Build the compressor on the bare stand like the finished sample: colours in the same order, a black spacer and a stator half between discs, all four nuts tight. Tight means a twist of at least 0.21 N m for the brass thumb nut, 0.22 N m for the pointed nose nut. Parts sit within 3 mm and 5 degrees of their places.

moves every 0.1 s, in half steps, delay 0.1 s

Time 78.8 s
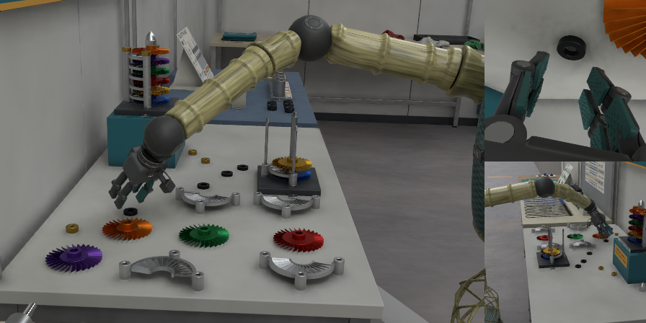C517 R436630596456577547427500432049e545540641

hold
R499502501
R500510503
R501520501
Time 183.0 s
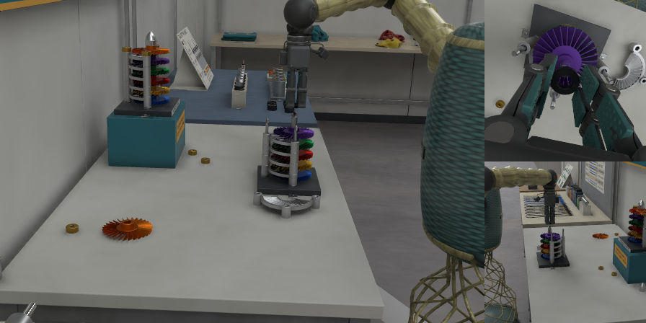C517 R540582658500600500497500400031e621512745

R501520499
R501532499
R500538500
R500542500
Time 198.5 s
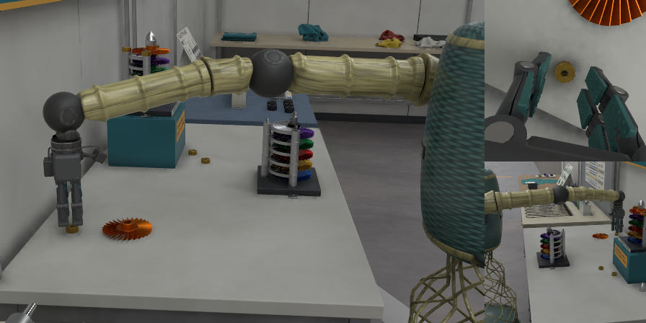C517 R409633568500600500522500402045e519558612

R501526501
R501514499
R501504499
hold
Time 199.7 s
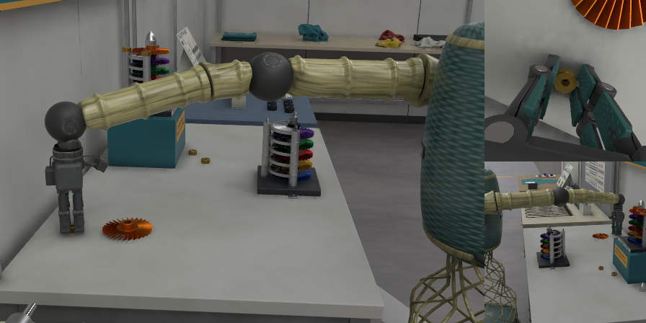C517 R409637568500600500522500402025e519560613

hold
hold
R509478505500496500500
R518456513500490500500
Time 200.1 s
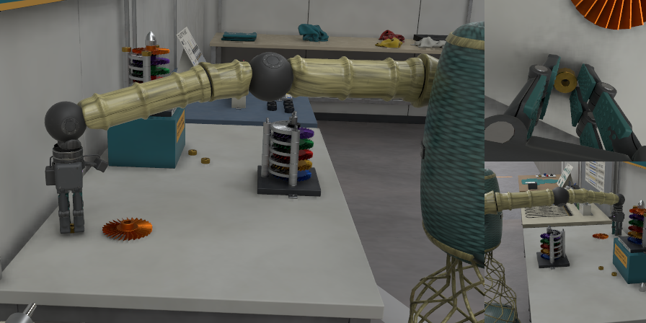C517 R409637568500600500523500403025e519560613

R536448532499478501500e499422591
R556456545499466499500e507418617
R569460558499458499500e513420628
R577462561500454497500
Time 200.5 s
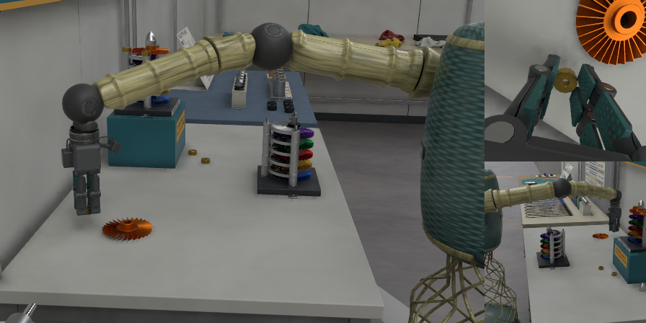C517 R416628574499600501537501407025e519544631

R581464563500452497500
R581464563498452496500
R580464564498452496500e538454607
R580464564500450497500e540464604
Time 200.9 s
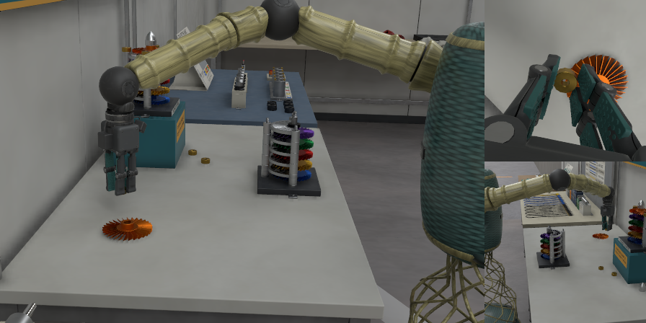C517 R433620587499600500567501426025e526529656

R580464564500450497500e543468598
R581464563500452497500e547468594
R580464564500452497500e551470590
R580466564500450497500e552476585
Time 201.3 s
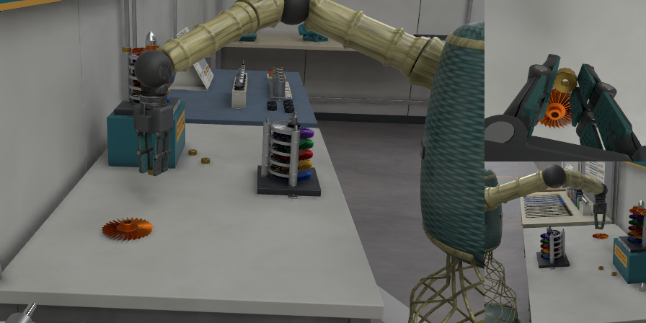C517 R453612602499600500591501459025e536520679

R578466563500450497500e557482586
R580464564501452499500e559484583
R581464563501452499500e563488582
R579464561500450497500e563494579
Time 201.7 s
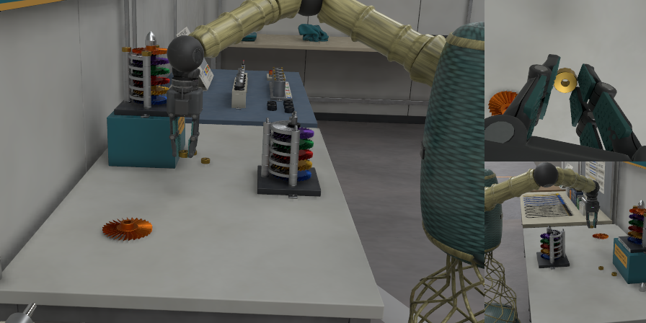C517 R468605614499600500599501490025e549516698

R578464563501450496500e567496577
R580464564501450496500e570498574
R580464564500450497500e574500573
R579464561501452499500e579504574
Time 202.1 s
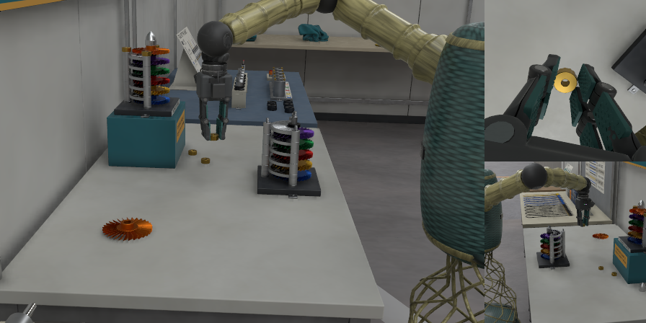C517 R487597629499600500595501531025e564514715

R579464561501452499500
R578466563500450497500
R580464564500450497500
R580464564500452497500e588520561
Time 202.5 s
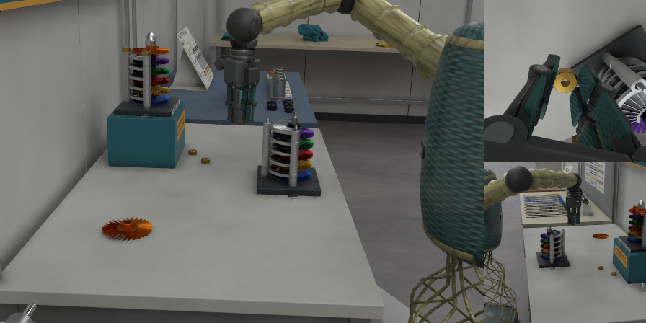C517 R505589643499600499577501563025e582515730

R579464561501452499500e586526557
R579466561501450499500e589526551
R578464563500450497500e592530548
R578462563500452497500e591536545
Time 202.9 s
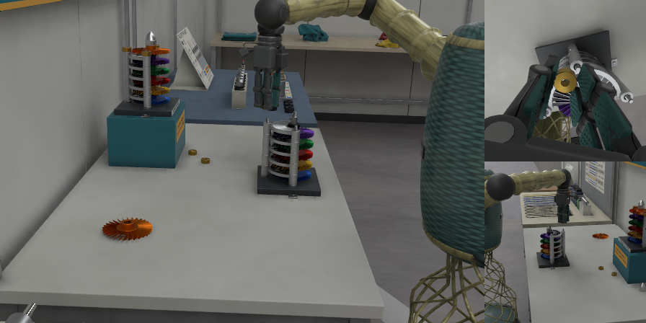C517 R522582656499600500549501587025e602520742

R578468563501450499500e593540541
R581474563503450497500e592544538
R574502556503456497500
R560538547500464497500
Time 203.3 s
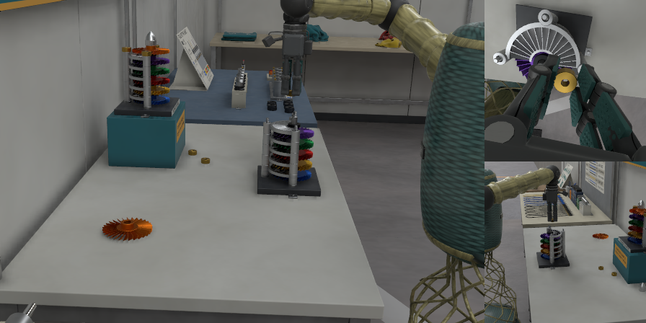C517 R539576670499600500515500599025e623529752

R537556531500476497500
R515552513501488499500
R504534501
hold
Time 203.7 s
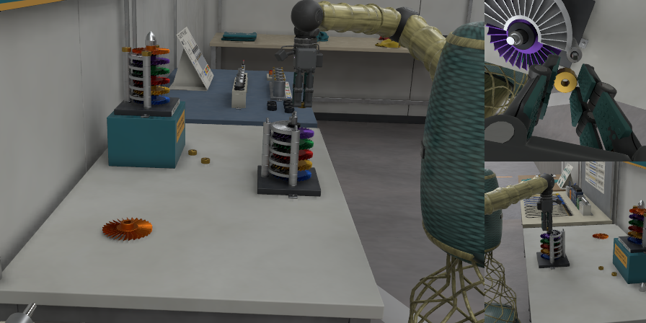C517 R546587675500600500500500600025e634539756

hold
hold
R487502502
R478506504
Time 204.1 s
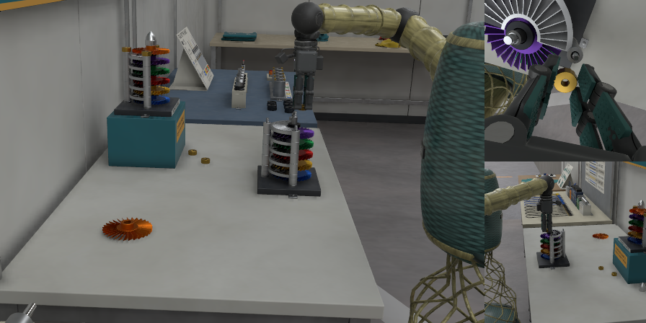C517 R546587675500600500500500600025e634539756

R475508507
R478508507
R485510505
R492514500
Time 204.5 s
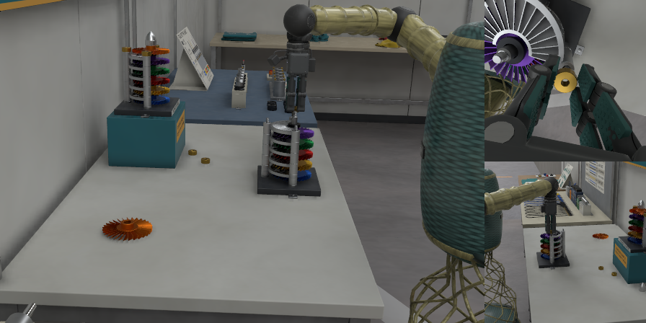C517 R541589677500600500500500600025e631539755

R496516499
R499516499500500500500
R500510500
hold
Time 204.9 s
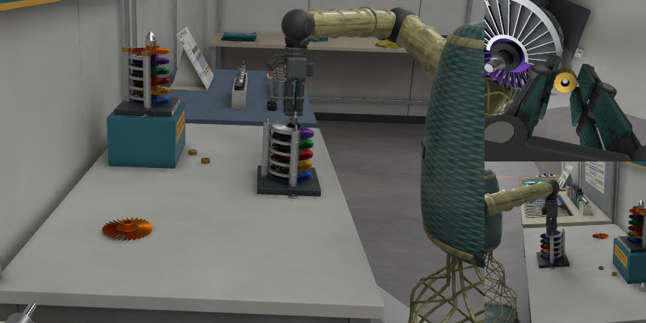C517 R540592677500600500500500600025e630539755

hold
R499500499
hold
hold
hold
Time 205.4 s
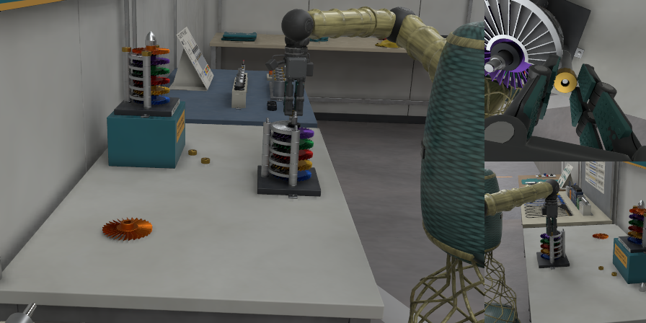C517 R540592677500600500500500600025e630539755

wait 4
R500502500500514500500
R500504500500532500500
R500504500500562500500
R500504500500590500500
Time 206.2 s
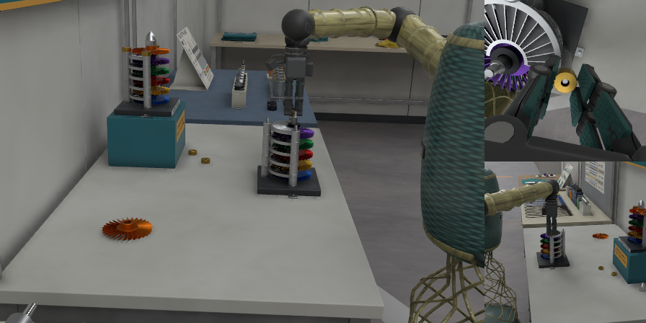C517 R540592677500600500511500599025e631539755

R500504500501604501500e499502499
R500504500501606501500
R500504500500606500500
R500504500500606500500
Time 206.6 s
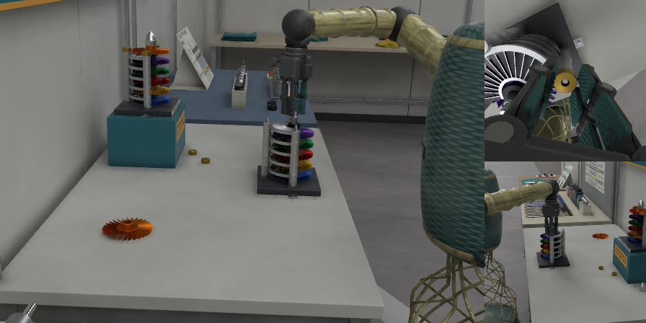C517 R540592677500600500567500574025e631538755

R499504499500606500500
R499504499500606500500e500498500
R499504499501606501500
R499504499501606501500
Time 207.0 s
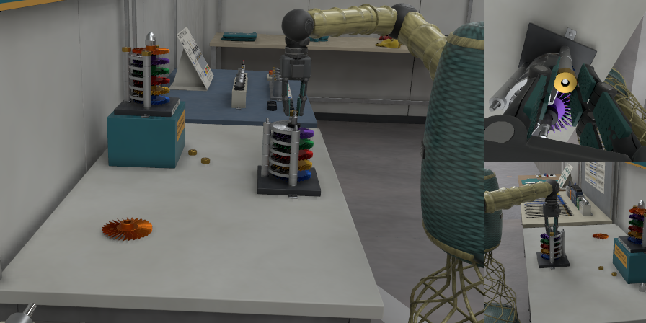C517 R540592677500600499600500495025e631536755

R499504499500606500500
R499504499500606500500e503496500
R499504499501606501500
R499504499501606501500e500498500
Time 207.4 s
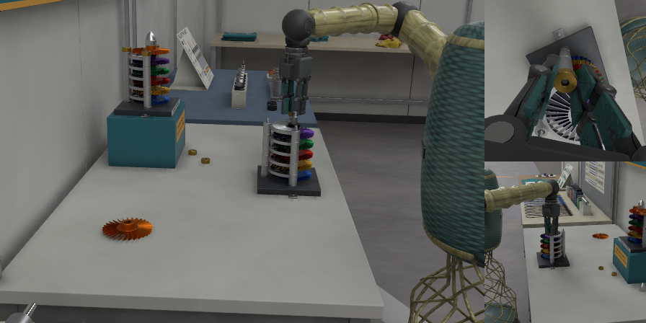C517 R540592677500600500567500426025e632535755

R497504500501604501500
R497504500501606501500
R497504500501606501500e503494500
R497504500501606501500
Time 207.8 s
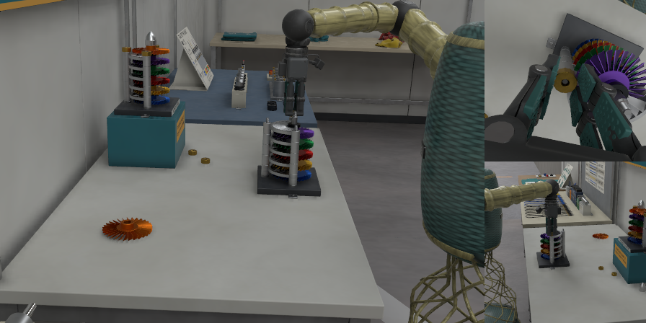C517 R540592677500600500505500400025e632533754

R497504500501606501500
R499504501501606501500e503496500
R499504501501606501500
R499504501500606500500
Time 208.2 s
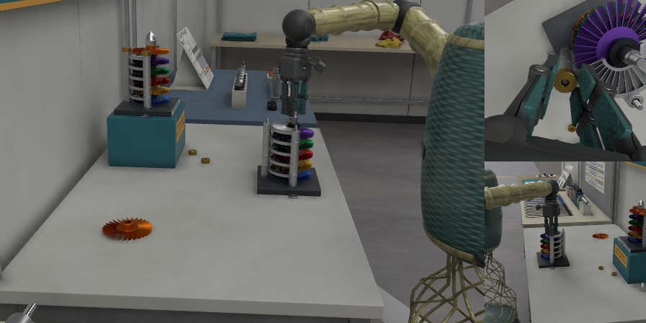C517 R540592677500600500425500433025e632532754

R499504501500606500500e500492497
R499504501503606500500
R499504501501594499500e499496499
R499504501500578500500
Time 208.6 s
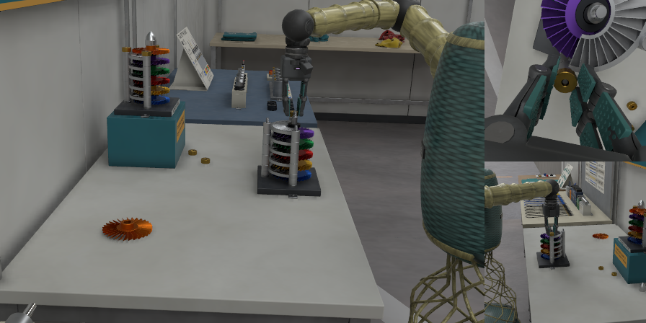C517 R540592677500600500400500496025e632530753

R499504501500550500500
hold
hold
R500500500
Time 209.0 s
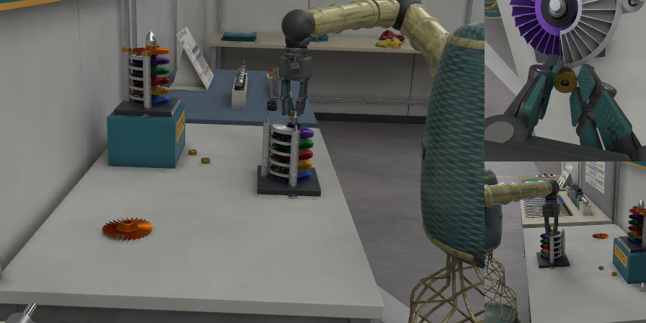C517 R540593677500600500409500542025e633529753

hold
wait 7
R500502500500488500510
R499504501500470500500
R499504501500440500500
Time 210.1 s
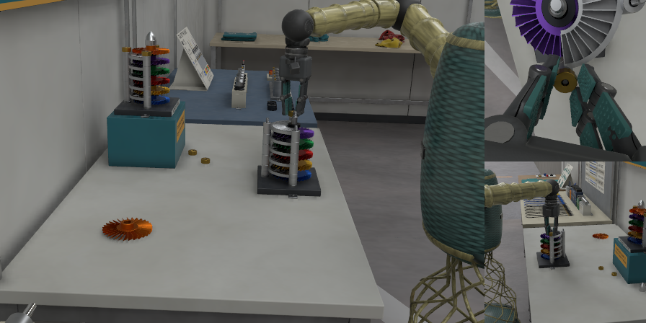C517 R540593677500600500409500541025e633529753

R500500500500414500500e499508501
R501498499500402500500
R501498499500400500500e499508501
R500498497500400500500
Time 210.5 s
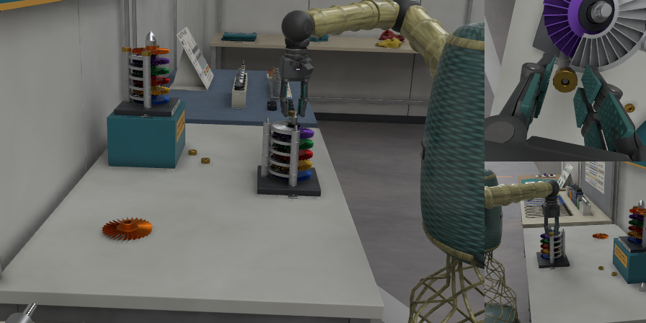C517 R540593677500600500400500492035e633531753

R500500497500398500500e496510502
R500500497500400500500
R500500500500400500500
R500498500500400500500e500510503
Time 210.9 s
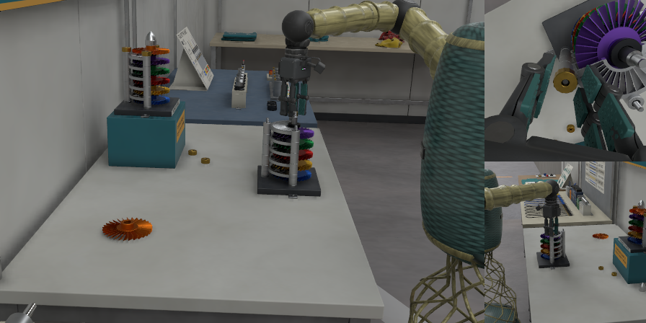C517 R540593677500600500441500419035e632532754

R501500499500400500500
R499500499501400499500
R499498499500398500500e496510502
R500500497500398500500
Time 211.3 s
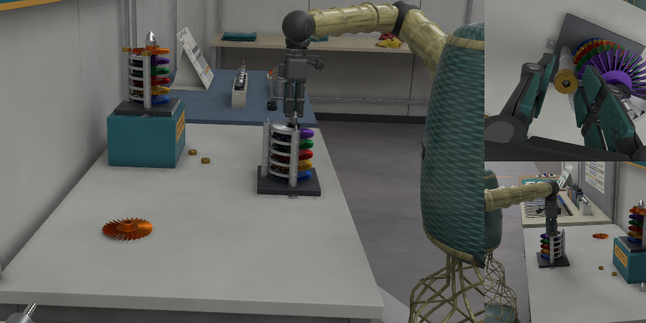C517 R540593677500600500512500401035e632534754

R501502499500400500500
R500500500500402500500
R500498500500400500500
R501498499500400500500e497510500
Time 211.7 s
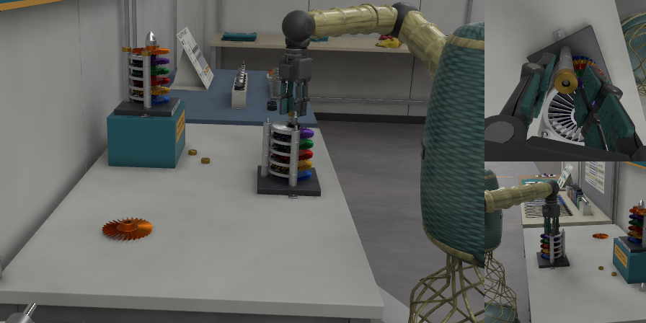C517 R540593677500600500577500436035e632535755

R500500497499400499500
R499502499499400499500
R500500500500400500500
R501498499500400500500e500508503
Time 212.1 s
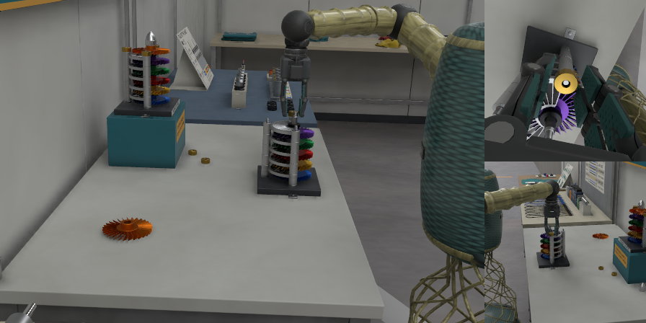C517 R540593677500600499600500497035e631537755

R501498499500400500500
R499500499500400500500
R499500499500400500500e500506503
R500500497500398500500
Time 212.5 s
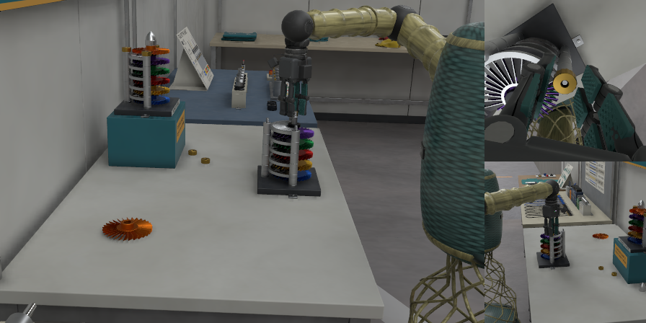C517 R540593677500600500575500567035e631538755

R501500499500400500500
R500498500500408500500e499510501
R500498500500420500479
R501500499499454499500
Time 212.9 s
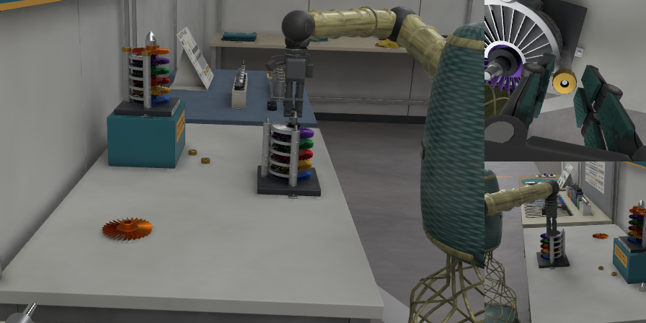C517 R540593677500600500501500600035e631539755

R500500497500500500500
R499500499500544500500
R499500499500578500500
R499500499501596501500e500498500
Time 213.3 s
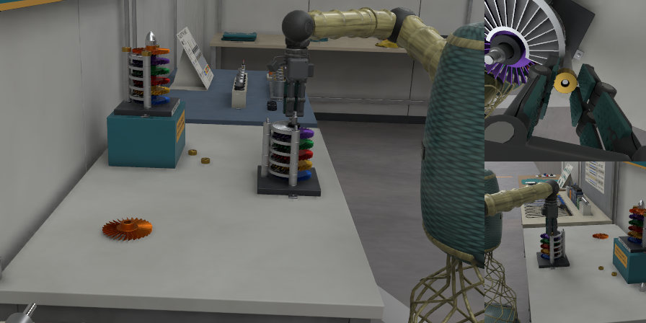C517 R540593677500600500489500599025e631539755

R500500500501600501500
R500500500500602500500
R499500499501602499500
R499500499503600500500e496496499
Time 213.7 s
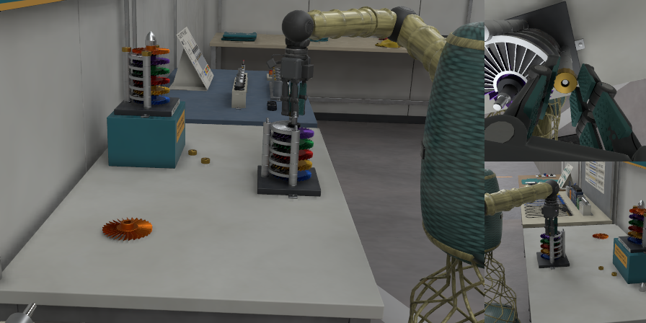C517 R540593677500600499556501583025e631538755

R499500499501600501500
R500500500501600501500
R500500500500600500500
R500500500500600500500
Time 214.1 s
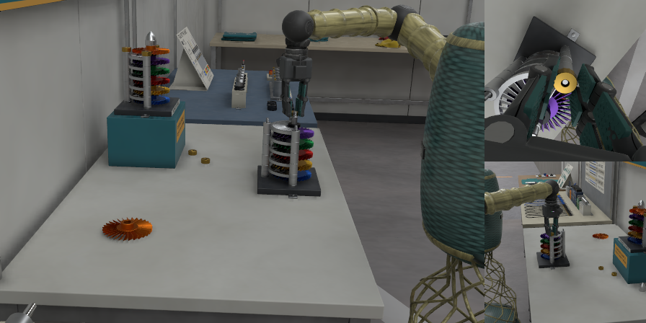C517 R540593677500600500599500512025e631537755

R500500500503600500500e499494499
R500500500503602500500
R499500501500602500500
R499500501500600500500e499498499
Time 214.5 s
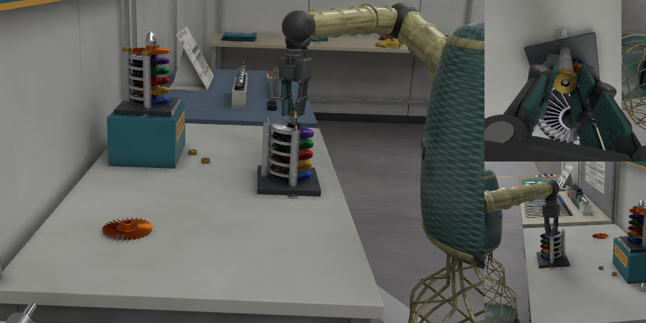C517 R540593677500600500586500449025e632536755

R500500500501600501500
R500500500501600501500
R499500501500600500500
R499500501501602499500e499494499
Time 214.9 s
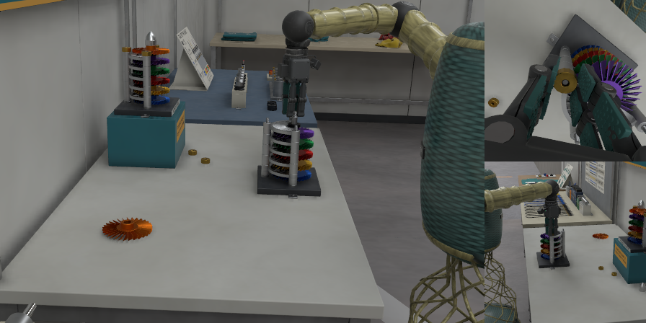C517 R540593677500600500527500404025e632534754

R500500500503602500500
R500500500501600501500
R500500500501600501500e500492497
R499500501503600500500
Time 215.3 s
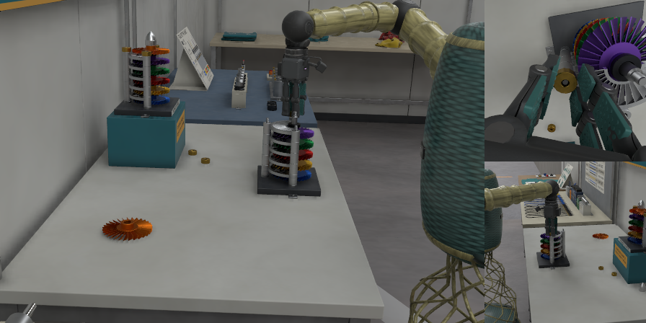C517 R540593677500600499445499416025e632533754

R499500501501600499500
R499500501501600499500e501490499
R499500501503602500500
R499500501503596500500e499494499
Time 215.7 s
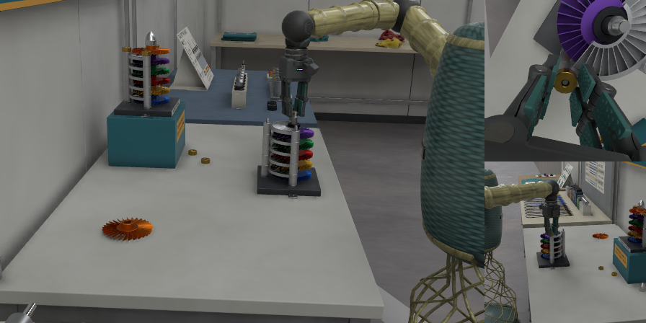C517 R540593677500600499405500468025e633531754

R499500501503586500500
R499500501500566500500
R499500501500536500500
hold
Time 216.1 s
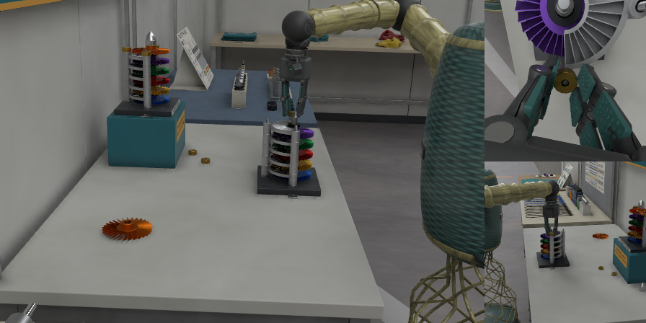C517 R540593677500600500406500534025e633529753

hold
R500500500500500500500
hold
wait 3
R500500500501484499510
